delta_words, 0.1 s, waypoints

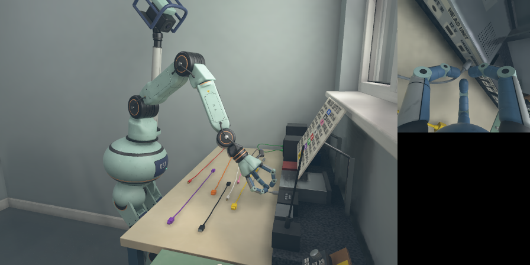R 256 431 955, 63 72 -28, -2 -35 -94, 17, tips 0 -16 133, 15 9 133, -14 8 133. Base. Camera 487, -1 21 98, 100 3 0

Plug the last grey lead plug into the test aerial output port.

R left 11 up 14 away 4 tipaway 0 close 1t500500500i498500500m501500500 B500500500
